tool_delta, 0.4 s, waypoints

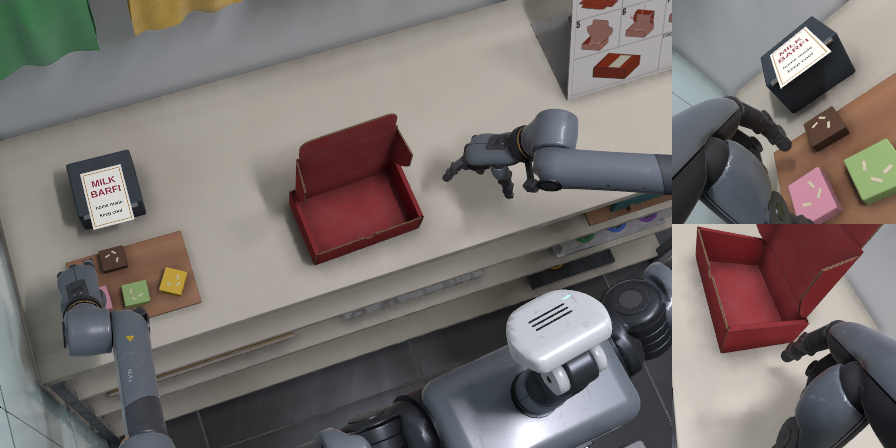R 375 1667 703, 6 98 -18, -90 13 41, 71, tips 17 -12 122, 29 105 123, 6 44 75, -13 40 67. L -327 1718 488, -3 100 7, 39 8 -92, 44, tips 17 -5 124, 27 -88 125, 6 -44 75, -13 -40 67. Base. Camera 1779, 6 94 34, 100 -6 0

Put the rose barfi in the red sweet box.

R500500500501500499501t501500500i500499500m500500499r500500500 L499501532500500500493t500496500i500507500m500499499r500500499 B500500500
